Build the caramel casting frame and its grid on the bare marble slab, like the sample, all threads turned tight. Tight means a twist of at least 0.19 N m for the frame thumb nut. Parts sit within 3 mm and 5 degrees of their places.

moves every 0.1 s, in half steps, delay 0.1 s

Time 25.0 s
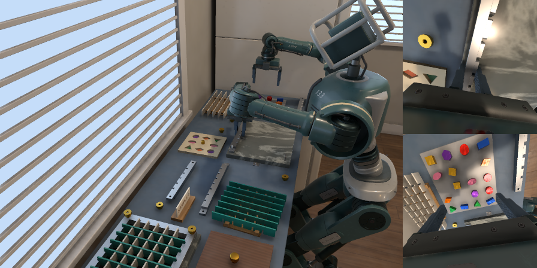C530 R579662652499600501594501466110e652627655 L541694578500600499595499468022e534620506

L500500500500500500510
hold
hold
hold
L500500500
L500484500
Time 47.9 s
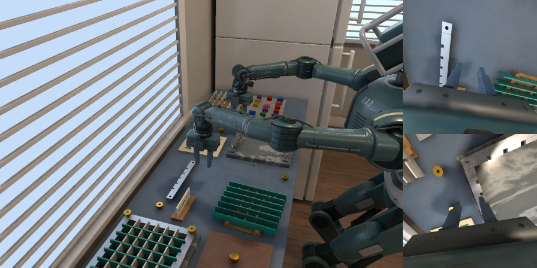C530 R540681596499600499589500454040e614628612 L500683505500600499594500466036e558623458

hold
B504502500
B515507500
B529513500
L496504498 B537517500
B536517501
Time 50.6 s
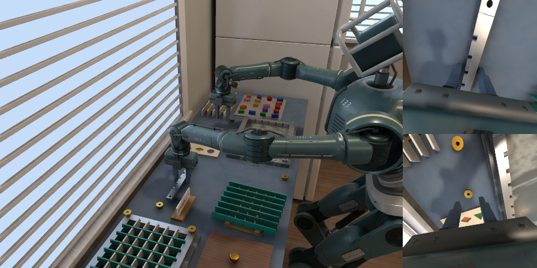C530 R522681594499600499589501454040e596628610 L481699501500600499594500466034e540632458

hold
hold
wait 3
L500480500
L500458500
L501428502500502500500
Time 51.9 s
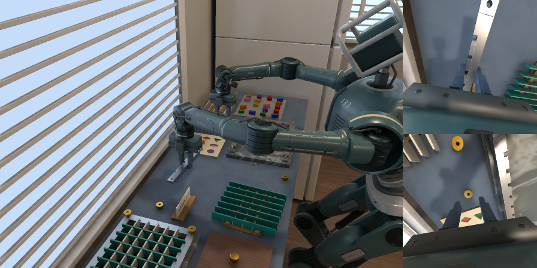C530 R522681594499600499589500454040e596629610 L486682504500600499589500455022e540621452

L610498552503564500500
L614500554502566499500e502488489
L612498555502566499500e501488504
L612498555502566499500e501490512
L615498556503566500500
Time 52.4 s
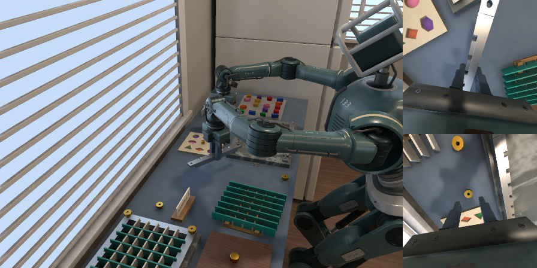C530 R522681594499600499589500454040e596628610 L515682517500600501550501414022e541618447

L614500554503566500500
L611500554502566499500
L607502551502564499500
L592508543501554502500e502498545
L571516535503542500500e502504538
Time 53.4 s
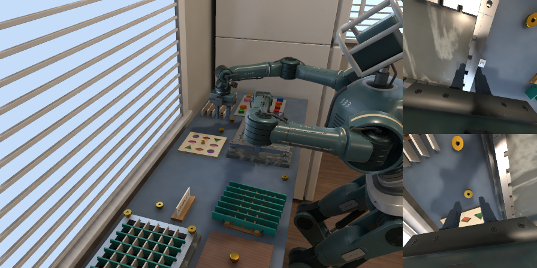C530 R522681594499600499589501454040e596628610 L556686536501600503470503405022e541620462

hold
L500500500
L499502498501502502500
L499506498
L500508500
L500508500
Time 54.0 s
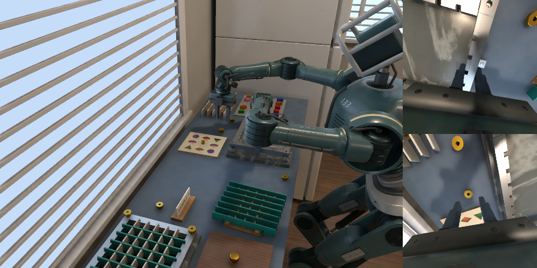C530 R522681594499600499589501454040e596628610 L556688536501600504469504405022e541620461

L500508500
L500508500
hold
hold
hold
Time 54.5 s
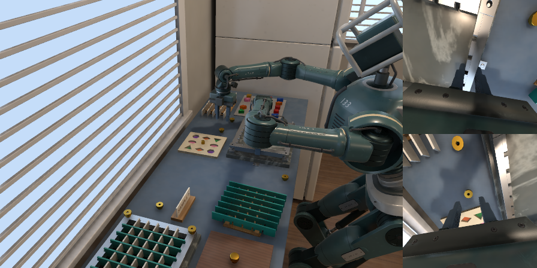C530 R522681594499600499589501454040e596628610 L556690536501600504469504405022e541622462

L500500500
L499504498
L499508498
L499510498
L499510498
L499510498496500501500
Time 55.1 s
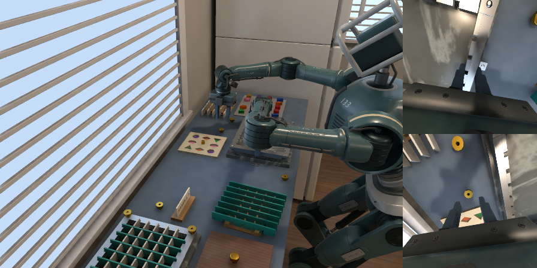C530 R522681594499600499589501454040e596628610 L555691536501600504468504405022e541623462

L500510497494500502500
L500510497494500502500
L500508497
L499504498
hold
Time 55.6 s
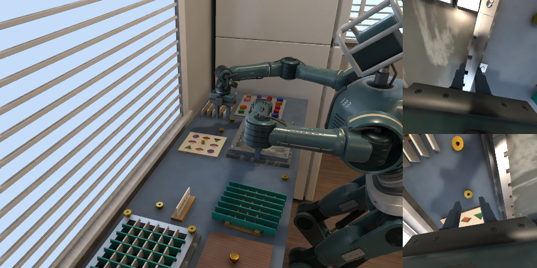C530 R522681594499600499589501454040e596628610 L556694536500600500468500405022e541623464

hold
L500498500
hold
hold
hold
L500500500500500500510
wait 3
L500492500
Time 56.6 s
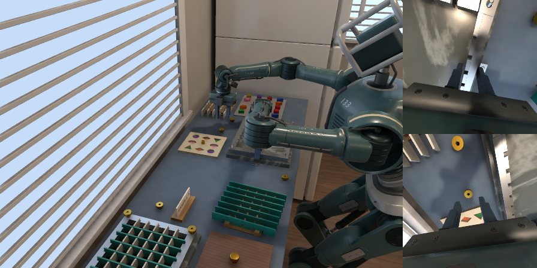C530 R522681594499600499589501454040e596628610 L556694536500600500468500405032e541624464

L499470498
L502452496500496500500
L506444491500486500500
L512452482500472500500
L519472472500452500500e501474477
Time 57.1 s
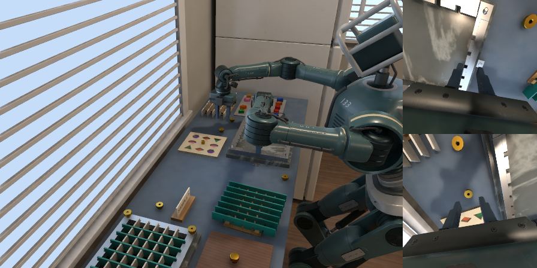C530 R522681594499600499589501454040e596628610 L556685535500600500473500404032e541619462

L525492463500438500500e500482473
L527500459499430498500e500488468
L528502456499426498500e501490470
L529502455500424500500e501488467
L529500455500426500508
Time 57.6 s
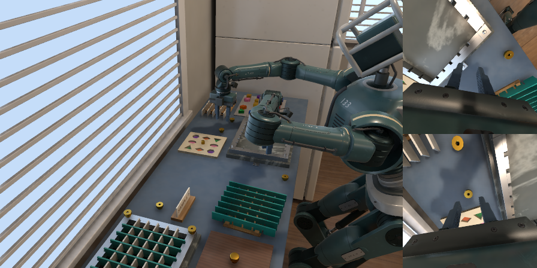C530 R522681594499600499589500454040e596628610 L562682525500600500528500404032e541615454

L529500458499426498500
L529500458499424498500
L529500455499424498500
L529500455500426500500e506488471
L529502458500426500500e506484471
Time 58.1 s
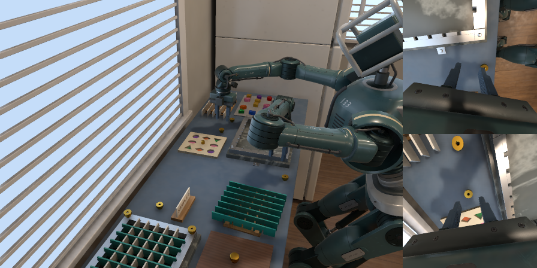C530 R522681594499600499589500454040e596628610 L570682513500600499583500444040e542613445

L527504462499432498500e506490474
L521514468499444498500
L514526478500462500500
L506536488500480500500
L502540496
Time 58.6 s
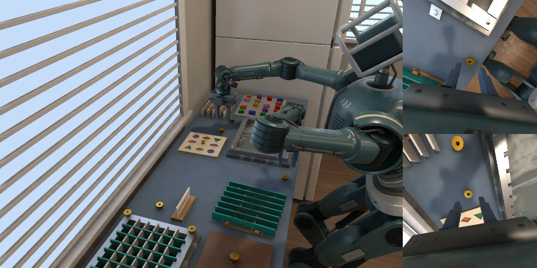C530 R522681594499600499589501454040e596629610 L576685504500600499600500496040e543612440

L502532499
L500518500
hold
hold
L500500500
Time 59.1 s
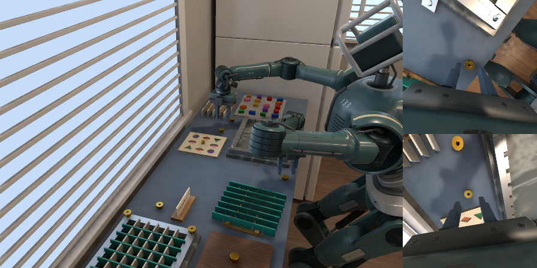C530 R522681594499600499589501454040e596629610 L577691503500600499600500499040e542616440

hold
R498504501
R497510502
R496522505500498500500
R497540502
R500552500
R502558499
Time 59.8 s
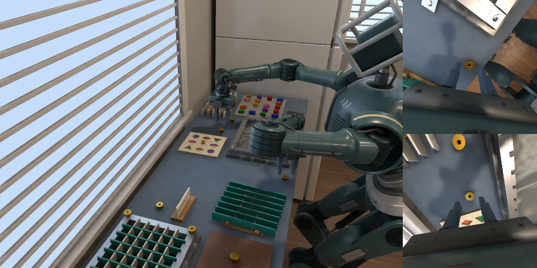C530 R521686595499600499589501455040e595631610 L577691503500600499600500499040e542616440

R500550500
R500536500
R500520500
hold
R500502500
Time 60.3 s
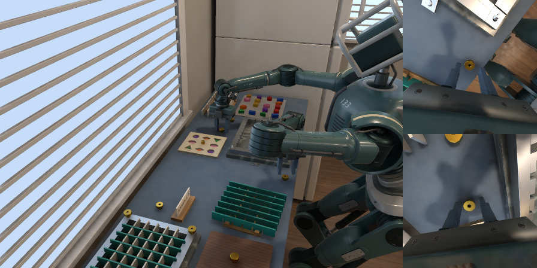C530 R521697595499600499589500455040e595636609 L577691503500600499600500499040e542616440

R500500500500500500471
hold
hold
hold
hold
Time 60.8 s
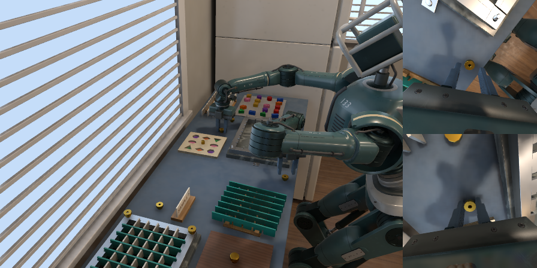C530 R521698595499600499589500455024e595636609 L577691503500600499600500499040e542616440

hold
R500478500
R500452500
R506428501500496500500
R516422501500490500500
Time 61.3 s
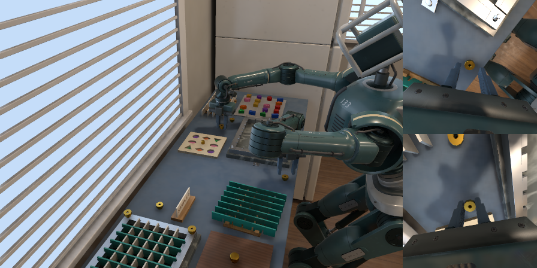C530 R522691595499600500590501455024e595634610 L577691503500600499600500499040e542616440

R542444500500476500500
R572476501500458500500
R600494503499440498500
R619498502499428498500
R629500499499424498500
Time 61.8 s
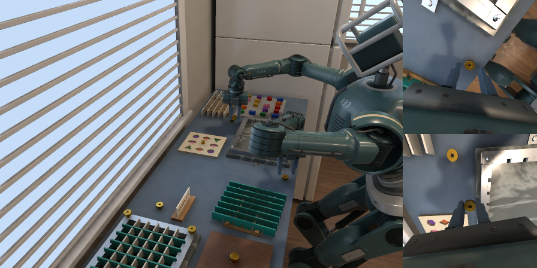C530 R539681595498600500600501491024e607629621 L577691503500600499600500499040e542616440

R632502500500422497500
R630502501500422497500
R630500501499422498500e605494538
R630500501499422498500
R629500499499422498500
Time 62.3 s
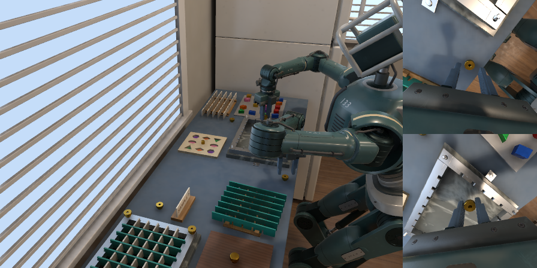C530 R574681594498600500581501558024e634629635 L577691503500600499600500499040e542616440

R622504499500428497500
R610508500500436497500
R580508499499452498500
R549506500499470498500
R523504501499484498500
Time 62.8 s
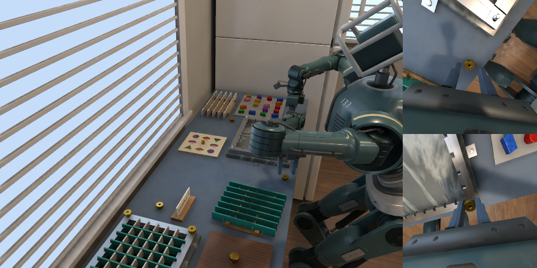C530 R601682594499600500538501592024e662629637 L577691503500600499600500499040e542616440

hold
hold
hold
L498514501500516500500
L498528501500532500500
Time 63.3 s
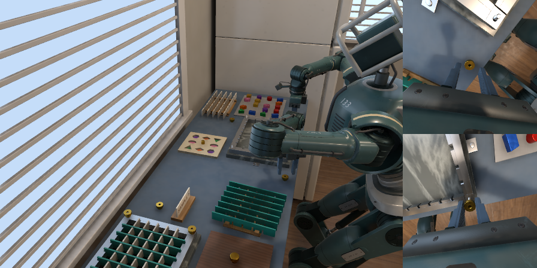C530 R603683594499600500534501594024e665629637 L577692503500600499600500497040e542616440

L500536500500526500500
L500532500500510500471
L500520500
hold
hold
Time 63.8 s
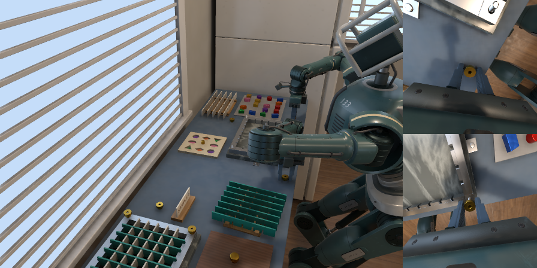C530 R602683594499600500534501594024e665629637 L576699503500600499598500483024e541620442

hold
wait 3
L500476500
L500452500e507464495
L500426500500498500500
L500416503500492500500
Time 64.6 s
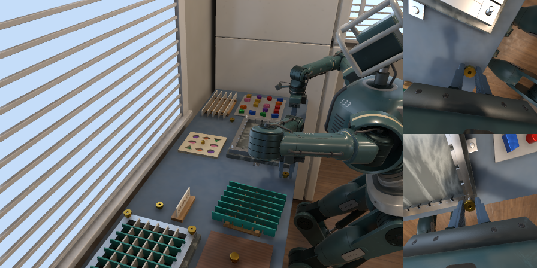C530 R602683594499600500534501594024e665629637 L577694503500600499598500483023e542617441

L503440510500476500500
L504472517500458500500
L505492524499440498500
L505498531500428500500e499488537
L507502534500424500500e501486543
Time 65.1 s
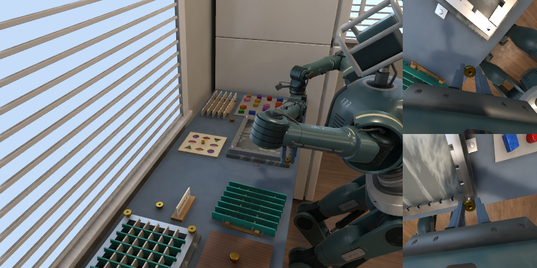C530 R603683594499600500534501594024e665629637 L577681507500600499599500512023e543609443

L506500533500422500500e502488538
L506500533502420499500e503490535
L506500533502420499500
L506500533500420500500
L506500533500420500500
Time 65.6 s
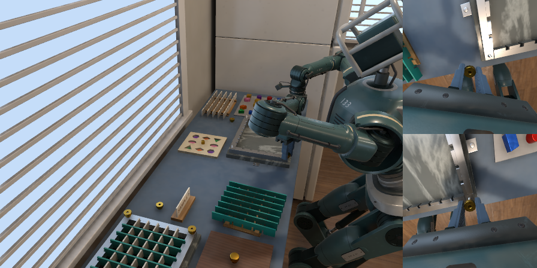C530 R602683594499600500534501594024e665629637 L579681516501600499566500575023e543606453

L504500534500420500500
L506500533500422500500e508484536
L506502530500426500500
L505506528501434502500
L502512520500450500500
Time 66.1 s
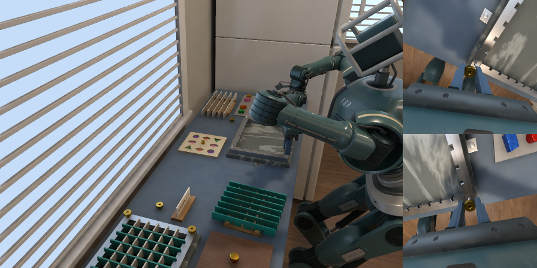C530 R603683594499600500534501594024e665629637 L580681524501600499500501600023e545603463

L502512513502468499500
L502508506
L501502502500496500500
hold
hold
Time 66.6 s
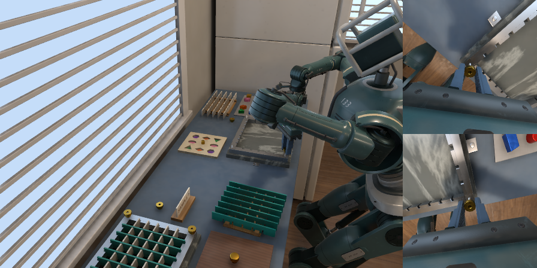C530 R602683594499600500534501594024e665629637 L581684528501600500473501596023e546603466

L499500498
R499502498 L499504498
R499506498 L499506498
R500508500 L500508500
R500510500 L500510500
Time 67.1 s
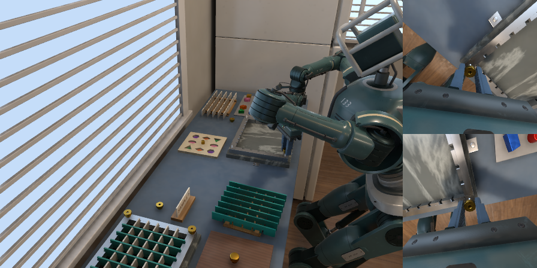C530 R602684594499600500534501594024e665629637 L581685527501600500473501596023e545604466

R500510500 L500510500
R500508500 L500508500
R500508500 L500508500
R500508500 L500510500500500503500
R500510500 L500510500
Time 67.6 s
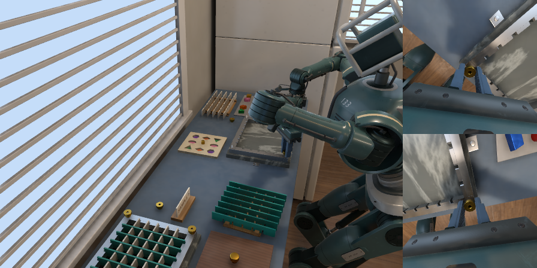C530 R602686594499600500534501594024e665629637 L581687527501600500473501596023e545605467

R500508500 L500508500500500500500
R500504500
hold
R500502500502500499500
hold
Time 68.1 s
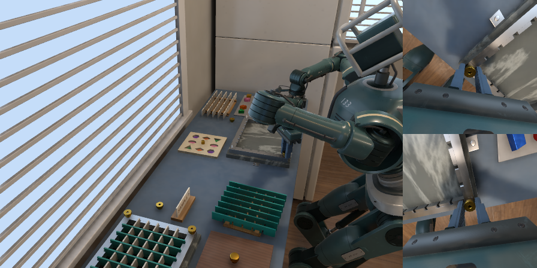C530 R602687594499600500534501594024e665630637 L581688527500600500473500596023e545605468

hold
R501502502500548500500 L500502500500544500500
R501500502500594500500 L500500500499590498500e498510501
R501500502500614500500 L500500500499610498500
R501500502500614500500 L500500500500610500500
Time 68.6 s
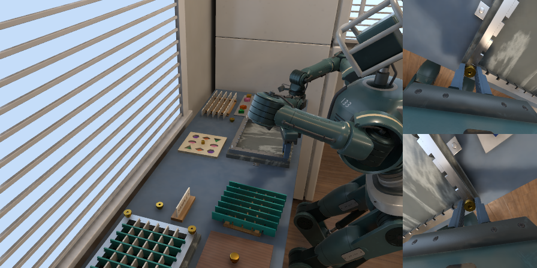C530 R602687594499600500570501571024e665630637 L581688527501600499515501599023e545607467

R501500502500612500500 L500500500500610500500e497510500
R501500502500612500500 L500500500500610500500
R501500502500614500500 L500500500500610500500
R501500502500614500500 L500500500500610500500
R501500502500614500500 L500500500500610500500e498506497
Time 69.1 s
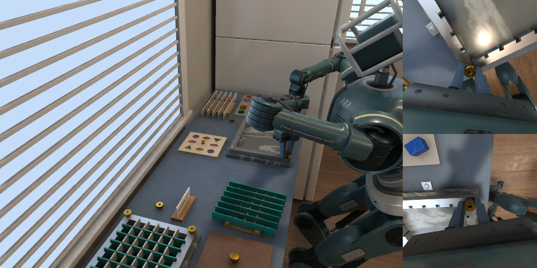C530 R602687594499600500597501474024e665630637 L581688528500600499592500539023e544610467

R503500500500612500500e501494502 L500500500500610500500
R503500500500612500500 L500500500500612500500
R503500500500612500500 L500500500500612500500
R503500500500612500500 L500498500500610500500
R503500500500612500500 L500498500500610500500
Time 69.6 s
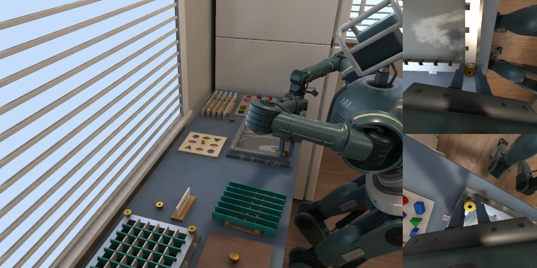C530 R602687594499600500527500404024e665630637 L581688528500600499581499442023e543613467

R502500499500614500500 L500498500500610500500e500506500
R502500499499614498500 L500498500500610500500
R502500499499612498500 L500498500500610500500
R502500499500612500500 L500498500500610500500e499504498
R502500499500612500500 L500498500500610500500
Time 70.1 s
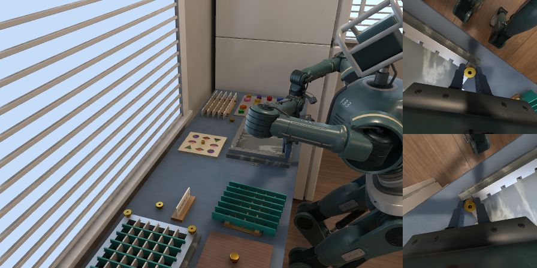C530 R602687594499600500431499428024e665630637 L581688527500600499493499400023e542615466

R500500500500612500500e498494501 L500498500500610500500
R500500500500614500500 L500498500500610500500
R500498500500606500500 L500498500500612500500
R500498500500566500500 L500498500500612500500
R502498499500524500500 L500498500500602500500e500500497
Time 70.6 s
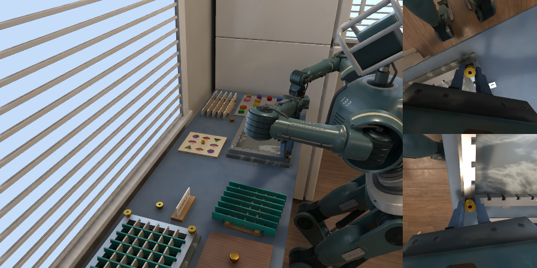C530 R602687594499600500402499518024e665630637 L581688527500600500411500454023e542617466

Re500498500 L500498500500564500500e502498499
L500498500500524500500
hold
hold
R502500499500500500510 L500498500500500500511
